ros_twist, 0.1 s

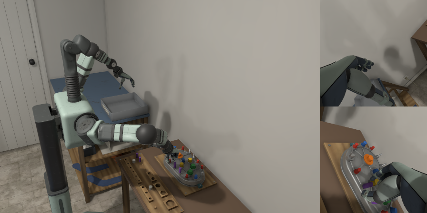R 502 -244 114, -1 0 -100, 94 34 -1, 17, tips 12 18 105, 12 60 105, 5 37 62, -9 34 55. L 463 331 347, 0 0 -100, -100 0 0, 81, tips 13 10 103, 18 -89 104, 3 -89 105, -11 -90 102. Base. Camera -140 -1277 1108, 42 78 -47, 89 -46 3

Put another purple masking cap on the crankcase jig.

right_twist: {linear: {x: -0.103, y: 0.178, z: -0.004}, angular: {x: 0.00, y: 0.00, z: 0.00}}
right_gripper: {position: 0.019}
right_thumb: {thumb_x: 0.000, thumb_y: 0.000, thumb_z: 0.000}
right_index: {index_x: 0.000, index_y: 0.000, index_z: 0.000}
right_middle: {middle_x: 0.000, middle_y: 0.000, middle_z: 0.000}
right_ring: {ring_x: 0.000, ring_y: 0.000, ring_z: 0.000}
left_twist: {linear: {x: 0.000, y: 0.000, z: 0.000}, angular: {x: 0.00, y: 0.00, z: 0.00}}
left_gripper: {position: 0.081}
left_thumb: {thumb_x: 0.000, thumb_y: 0.000, thumb_z: 0.000}
left_index: {index_x: 0.000, index_y: 0.000, index_z: 0.000}
left_middle: {middle_x: 0.000, middle_y: 0.000, middle_z: 0.000}
left_ring: {ring_x: 0.000, ring_y: 0.000, ring_z: 0.000}
cmd_vel: {linear: {x: 0.000, y: 0.000}, angular: {z: 0.00}}
